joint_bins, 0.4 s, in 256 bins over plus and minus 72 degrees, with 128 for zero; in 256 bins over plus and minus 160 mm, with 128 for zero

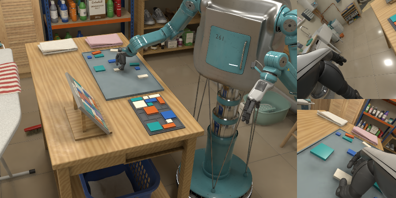R joints -23 33 21 114 -2 -96 120, 245 -575 875, 27 -16 -95, -51 -86 0, 20, tips 16 23 107, 17 71 108, 6 44 74. L joints 5 28 -5 144 20 -104 26, 361 252 1006, -3 0 -100, -100 0 3, 96, tips 15 12 123, 21 -106 124, 4 -106 125. Torso joints 390. Base. Camera 1524 619 1782, -67 -51 -54, -62 78 3

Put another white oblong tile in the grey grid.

129 126 126 123 126 133 129 39 129 131 128 129 125 128 128 128 128 128 128 128 128 128 128 128 255 128 128 128 128 128 128 128 128 128 128 128 128 128
